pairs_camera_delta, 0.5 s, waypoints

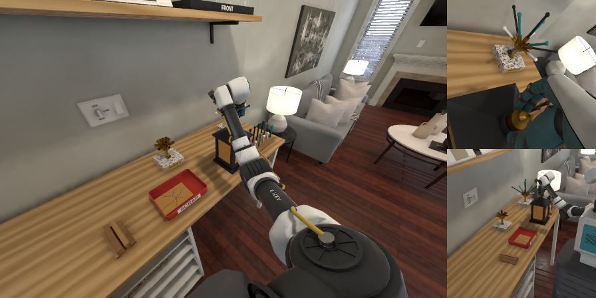R 49 -129 750, 0 78 62, 8 -62 78, 33, tips 15 22 124, 24 70 126, 6 71 125, -10 40 61, -21 39 56. Base. Head -37 38. Camera 625, 0 -78 -62

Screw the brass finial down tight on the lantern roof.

position x=+0 y=+0 z=+0 rotation rx=-0.2 ry=-46.6 rz=-37.0 grip=-1 thumb thumb_x=+0 thumb_y=+0 thumb_z=+0 index index_x=+0 index_y=+0 index_z=+0 middle middle_x=+0 middle_y=+0 middle_z=+0 ring ring_x=+0 ring_y=+0 ring_z=+3 little little_x=+0 little_y=+0 little_z=+3 | base forward=+0 left=+0 turn_left=+0.0
